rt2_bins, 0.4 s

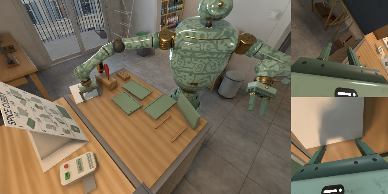R 361 -720 22, 5 5 -100, -67 74 0, 96. L 536 199 224, 77 -21 -61, 1 -94 34, 50. Base. Camera 1024 -239 704, -72 -11 -68, -14 99 -1

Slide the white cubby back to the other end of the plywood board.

0 122 122 128 127 130 128 32 128 128 128 128 128 128 139 128 128 128
